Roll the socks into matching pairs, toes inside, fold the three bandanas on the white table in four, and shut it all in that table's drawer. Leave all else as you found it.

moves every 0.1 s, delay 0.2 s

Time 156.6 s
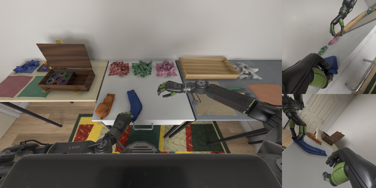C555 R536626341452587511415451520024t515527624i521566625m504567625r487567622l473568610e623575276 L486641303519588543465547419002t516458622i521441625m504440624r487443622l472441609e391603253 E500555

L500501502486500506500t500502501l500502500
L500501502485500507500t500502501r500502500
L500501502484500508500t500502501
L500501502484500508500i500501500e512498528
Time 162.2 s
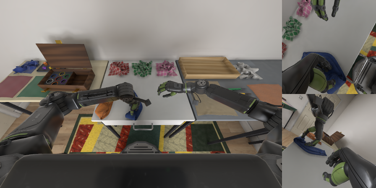C555 R536626340452587511415451520024t515527624i521566625m504567625r487567622l473568610e623575276 L491635315485593466462463415030t515476624i521431625m504431625r487430622l473428610e413588298 E500555

L498500498516500492500
L498501497516500493500e486504487
L498502497515500493500
L498502497514500493500
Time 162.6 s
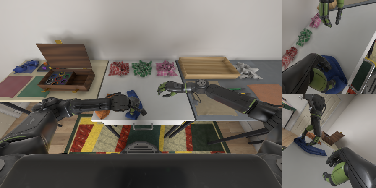C555 R536626340452587511415451520024t515527624i521566625m504567625r487567622l473568610e623575276 L492635315496599489460489409030t515476624i521431625m504431625r487430622l473428610e407591292 E500555

L498503496513500494500
L498503496512500495500
L498503497511500495500
L499502498509500496500
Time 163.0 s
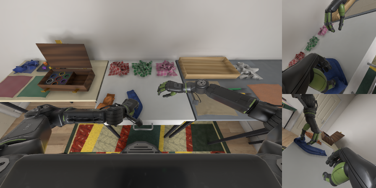C555 R536626340452587511415451520024t515527624i521566625m504567625r487567622l473568610e623575276 L492635315505599511460512409030t515476624i521431625m504431625r487430622l473428610e402594285 E500555

L499502498507500497500
hold
hold
Lt501500500
